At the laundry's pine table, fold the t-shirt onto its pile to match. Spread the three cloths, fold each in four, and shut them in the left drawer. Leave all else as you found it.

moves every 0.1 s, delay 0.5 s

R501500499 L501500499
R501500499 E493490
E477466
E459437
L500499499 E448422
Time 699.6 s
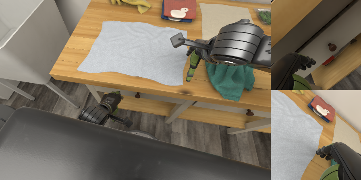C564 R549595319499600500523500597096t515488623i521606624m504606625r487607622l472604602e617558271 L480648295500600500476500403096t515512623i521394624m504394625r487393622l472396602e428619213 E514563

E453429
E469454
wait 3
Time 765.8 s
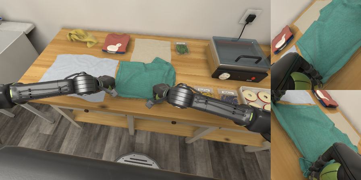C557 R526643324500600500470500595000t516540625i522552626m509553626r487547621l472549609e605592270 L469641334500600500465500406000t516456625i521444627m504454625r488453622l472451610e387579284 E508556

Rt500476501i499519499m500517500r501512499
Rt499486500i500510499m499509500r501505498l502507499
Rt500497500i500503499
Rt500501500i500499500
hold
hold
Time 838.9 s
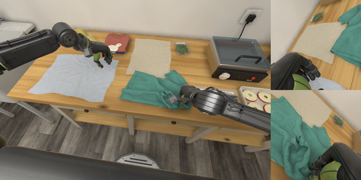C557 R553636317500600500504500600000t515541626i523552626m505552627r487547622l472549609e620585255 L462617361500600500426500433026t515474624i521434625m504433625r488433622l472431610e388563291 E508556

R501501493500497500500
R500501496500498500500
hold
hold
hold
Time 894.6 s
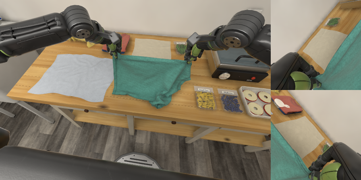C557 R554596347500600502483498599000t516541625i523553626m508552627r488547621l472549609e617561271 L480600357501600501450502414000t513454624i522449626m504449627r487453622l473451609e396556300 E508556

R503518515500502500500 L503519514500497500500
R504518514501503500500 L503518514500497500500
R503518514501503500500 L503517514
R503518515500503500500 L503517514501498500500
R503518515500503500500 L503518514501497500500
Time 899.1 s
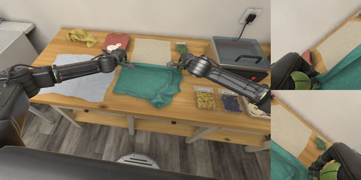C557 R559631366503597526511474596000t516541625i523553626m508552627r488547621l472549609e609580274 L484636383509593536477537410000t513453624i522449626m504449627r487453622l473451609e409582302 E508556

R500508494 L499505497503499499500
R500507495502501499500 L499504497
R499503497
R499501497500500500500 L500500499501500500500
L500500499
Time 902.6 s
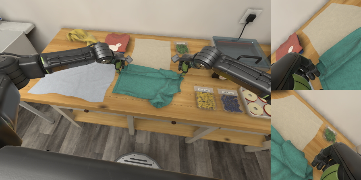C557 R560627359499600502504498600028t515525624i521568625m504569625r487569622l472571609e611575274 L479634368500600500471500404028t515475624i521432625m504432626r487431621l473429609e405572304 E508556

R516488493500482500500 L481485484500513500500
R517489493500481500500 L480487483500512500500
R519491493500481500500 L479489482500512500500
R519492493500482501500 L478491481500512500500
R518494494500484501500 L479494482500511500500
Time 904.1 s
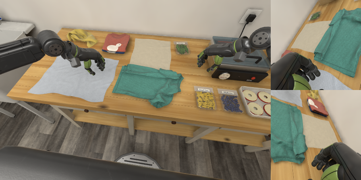C557 R581613353499600500433499574028t515525624i521568625m504569625r487569622l472571609e622565262 L454617350500600500426500432028t515475624i521432625m504432626r487431621l473429609e379559281 E508556

R485507512498512499500
R484509513498513499500
R484510514497514498500
R484510514497514498500e478500527
R484510513498514498500e478500525
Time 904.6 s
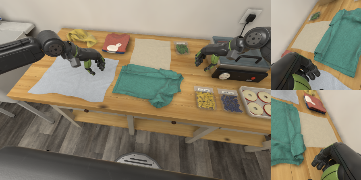C557 R578614356501600498440502580028t515525624i521568625m504569625r487569622l472571609e620566266 L455617350500600500426500432028t515475624i521432625m504432626r487431621l473429609e379559281 E508556

R485511512498515498500
R486512512497515499500
R486513512497514499500
R486514512497514499500
R486514512497515499500
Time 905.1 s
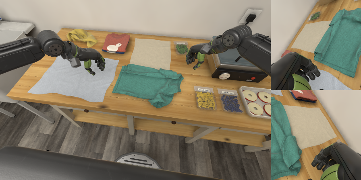C557 R570619363502600493460508591028t515525624i521568625m504569625r487569622l472571609e614566274 L455617350500600500426500432028t515475624i521432625m504432626r487431621l473429609e379559281 E508556

R486514513496516499500
R486514513495516499500
R486516512494516500500
R488517510494516500500
R493518505496513500500
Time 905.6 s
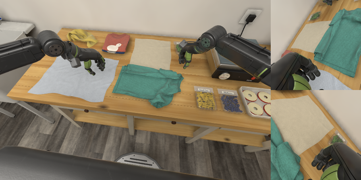C557 R562626371501599486486514598028t515525624i521568625m504569625r487569622l472571609e604567283 L455617350500600500426500432028t515475624i521432625m504432626r487431621l473429609e379559281 E508556

R497518500498510500500
R500518497499505500500
R500517496
R500513496
R500509496
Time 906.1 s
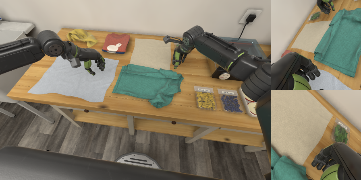C557 R555636378496597475516525595028t515525624i521568625m504569625r487569622l472571609e585571294 L455617350500600500426500432028t515475624i521432625m504432626r487431621l473429609e379559280 E508556

hold
hold
hold
hold
hold
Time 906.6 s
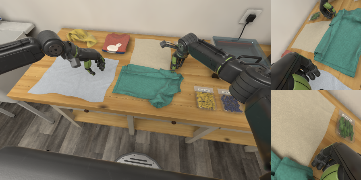C557 R555644378495597474521526594028t515525624i521568625m504569625r487569622l472571609e581575295 L455617350500600500426500432028t515475624i521432625m504432626r487431621l473429609e379559280 E508556

R501499497
hold
R501498497
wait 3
R500500496t500505500i500495500m500495500r500495500l500495500
hold
R500501496t500505500i500495500m500495500r500494500l500495500
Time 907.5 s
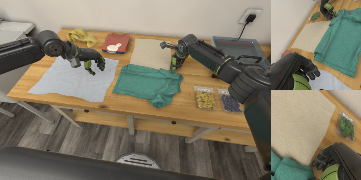C557 R555644378495597475521526594028t515525624i521568625m504569625r487569622l472571609e581575295 L455617350500600500426500432028t515475624i521432625m504432626r487431621l473429609e379559281 E508556

Rt500504500i500495500m500495500r500494500l500495500
Rt499504500i500495500m500495500r500494500l500495500
R501500497t499504500i500495500m500494500r500494500l500495500
R501501497t500504500i500495500m500494500r500494500l501495500
R500501496t500505500i500495500m500494500r500494500l501495500
Rt500505500i500495500m500494500r500494500l500495500
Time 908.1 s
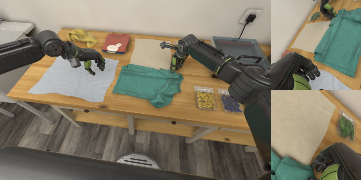C557 R555645378495597475521526594018t516530624i521563625m504563625r487563622l472565609e581575295 L455617350500600500426500432028t515475624i521432625m504432626r487431621l473429609e379559281 E508556

Rt500505500i500494500m500494500r500494500l500495500
R501500496t500505500i500494500m500494500r500495499l500495500
Rt500506500i500493498m500495499l500495500
Rt500507499r500498500l500496500
Rt500507499i500497499
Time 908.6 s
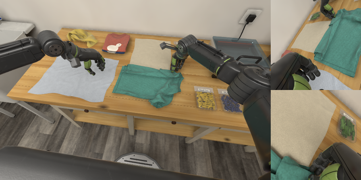C557 R555645378495597475521526594003t515537625i521555626m504554626r487553622l473557609e581575295 L455617350500600500426500432028t515475624i521432625m504432626r487431621l473429609e379559281 E508556

Rt502520492i499492497m501493496
Rt504535482i498484492m502488494
Rt506544471i497476487m502485491
R500497496t507540474
R500494496501501500500t508537476
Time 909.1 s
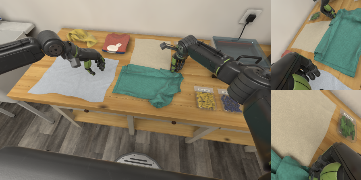C557 R555645378495597475521526594000t515540626i521549625m503549627r487547622l472550609e581575294 L455617350500600500426500432028t515475624i521432625m504432626r487431621l473429609e379559281 E508556

R499490496502501500500
R499488496503500499500e497494503
R498486495504499499500e501491502
R499485493504500499500e502494502
R498485492503500500500
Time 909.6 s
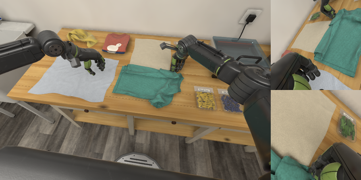C557 R555645378495597475521526594000t514549622i522551626m504545624r487547622l472549609e581575294 L455617350500600500426500432028t515475624i521432625m504432626r487431621l473429609e379559280 E508556

R498486492503500500500
R498486492505500499500
R498487491505500498500t501494502i499499500m500505501r500504500l500504500
R498488488505500499500
R497489487506500499500t500494501i500499500m500505501
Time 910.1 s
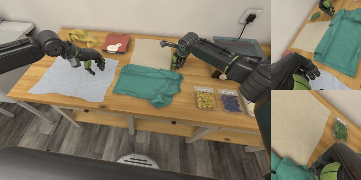C557 R554637376496598481521519596000t514549623i522551626m504545624r487547622l472549609e588571293 L455617350500600500426500432028t515475624i521432625m504432626r487431621l473429609e379559281 E508556

R497490486506500499500t500501499i500496499m500503501
R496490485506500499500t500505497i500494498m499502500
R497492485505500499500t500503498i499495498m499502500
R497494487504500499500t500499500i499497499m499503501
R498496490503500499500t500499500
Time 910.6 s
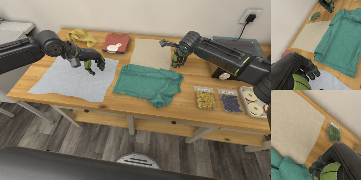C557 R553631373498599489522511597000t515545624i522553626m504547624r487550622l472553609e594569290 L455617350500600500426500432028t515475624i521432625m504432626r487431621l473429609e379559281 E508556

R499497493
R500499495
R500499497
hold
Rm500499500
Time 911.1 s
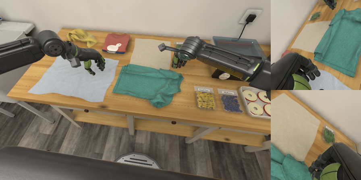C557 R551627367500600500522500598000t515545623i522553626m503549624r487551622l472553609e600568286 L455617350500600500426500432028t515475624i521432625m504432626r487431621l473429609e379559281 E508556

hold
hold
R500500498m501500500
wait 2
R499501494t500500499i501500500m500501500r500502500l500501500 L502501497500499500500t500502500i500498500m500498500r500498500l500498500
R498501490t500493501i501509502m500507501r500508500l499507501 L504501496500497500500
R498500485t500483501i500515501m499511501r500514500l500512500 L506503494500495501500
R498500480t500481501i500516500m500516500r500515500l500513500e503499498 L507504493500494501500
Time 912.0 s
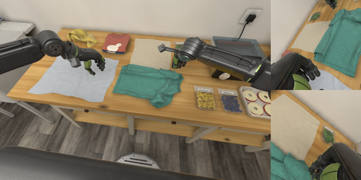C557 R551626366500600500522500598000t514544623i522552626m503550625r487551622l472553609e601568286 L455617350500600500426500432028t515475624i521432625m504432626r487431621l473429609e379559281 E508556

R497500476t500487500i499511499l501507499 L509506492501493501500
R496499475t500495500i499505499l501506500 L510507491501491501500
R495500474500500500500i499501499 L511509491500490501500e508503512
R496500475t501500500l500503500 L511510491500491500500
R496501475i500499500 L511510492501491500500
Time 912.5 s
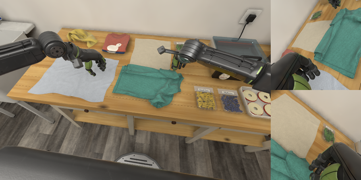C557 R550626363500600500522500598007t514536624i523559628m503557626r487558622l472560610e602568285 L456617349500600500429500429032t515477625i521430625m504430626r487429621l473428609e380560281 E508556

R496501476t501501501i499499500 L511511492501491501500
R495500476 L512512491500491501500
R495501477 L512513491500490501500
R495503476500500499500e499502500 L513514491500489501500
R495507475500500498500e498502501 L514515491501489502500
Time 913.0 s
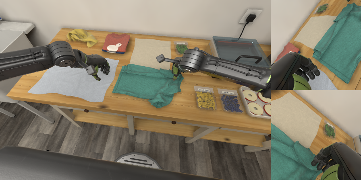C557 R548626350500600500522500598030t514524624i522569626m504568625r487568622l473570610e607568281 L461621345499600501441500419032t515477625i521430625m504430626r487429621l473427609e381561283 E508556

R494511476499500497500 L514518491501488502500
R494515477 L514519491500488502500
R495518482499500498500 L511519493500489502500
R498519487500500498500 L507519495501490501500
R499520493500500498500 L503520497501494501500
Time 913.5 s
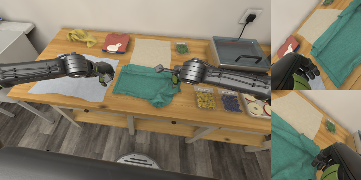C557 R545627338501600500522500598028t515525625i521569626m504568625r487568622l472571609e609570278 L467628342497600501457500410032t515477625i521430625m504430626r487429621l473427609e386566288 E508556

R499521497 L500519498
R499521499499500499500 L500516499
R500519499500500499500 L500514499
R500515498500500499500 L500510499
R500510499e496502503 L500507498
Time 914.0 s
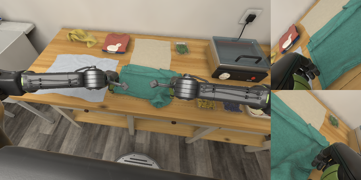C557 R543635328505600499522500598028t515525625i521568626m504568625r487568622l472571609e608574278 L473637338494600502476500403032t515477625i521430625m504430626r487429621l473427609e395575295 E508556

R500505499
hold
hold
Rt500506500i501495500m500495500r500494500l500495500 Lt500494500i500505500m500505500r500505500l500505500
hold
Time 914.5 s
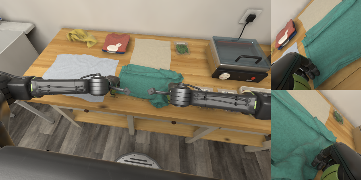C557 R543645328507600499522500598028t515525625i521568626m504568625r487568622l472571609e606580278 L473646338493600502478500402032t515477625i521430625m504430626r487429621l473427609e396580294 E508556

Rt500506500i500494500m500494500r500494500l500495500 L500502498499500500500t500494500i500505500m500506500r500505500l500505500
Rt500506500i500494500m500494500r500494500l500495500 Lt500495500i500506500m500506500r500505500l500505500
Rt500505500i500494500m500494500r500494500l500495500 Lt500496500m500506500r500505500l500505500
Rt500506500i500493500m500494500r500494500l500494500 L499502498t500495500i500506500m500506500r500505500l500505500
Rt500506500i500493500m500494500r500494500l500494500 Lt500495500i500506500m500506500r500505500l500505500
Rt500506499i500492499m500494499r500494500l500494500 Lt500495500i500506500m500506500r500505500l500506500
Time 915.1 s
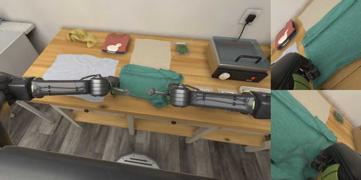C557 R543646328507600499522499598020t515529625i521565626m504564626r487564622l472567609e605579278 L473646338493600502478501402025t515473625i521433626m504433626r487433622l472431609e396580294 E508556

Rt500507499i500492498m501493499r500494500l501494500 Lt500495500i500506500m500506500r500505500l500506500
Rt499507499i500493498m501494499r500494499l501494500 Lt500494499i500507499m500506499r500505500l500506500
Ri500498500m500495500l500494500 Lt500495499i500507499m500506499r500505500l500506500
Rt500505499i499498499m499500500 Lt500494500i500506499m500506499r500505500l500506500
Rt502519492i499489495m500495497 Lt500495500i500502500r500506500
